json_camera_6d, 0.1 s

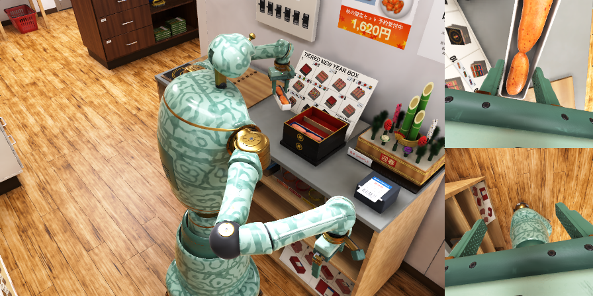R 305 324 1076, 5 76 65, -72 48 -51, 110. L 269 -268 1748, 3 76 65, -99 13 -11, 45. Base. Camera 1112, -4 -76 -65
{"right": {"position": [0.305, 0.324, 1.076], "rotation": [0.694, 0.443, -0.567, -0.718, 0.476, -0.507], "gripper": 0.110}, "left": {"position": [0.269, -0.268, 1.748], "rotation": [0.168, 0.633, -0.756, -0.985, 0.132, -0.108], "gripper": 0.045}, "base": [0.000, 0.000, 0.000]}

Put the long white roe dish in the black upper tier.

{"right": {"position": [0.305, 0.324, 1.076], "rotation": [0.694, 0.443, -0.567, -0.718, 0.477, -0.506], "gripper": 0.110}, "left": {"position": [0.308, -0.249, 1.712], "rotation": [0.328, 0.597, -0.733, -0.944, 0.237, -0.230], "gripper": 0.035}, "base": [0.000, 0.000, 0.000]}
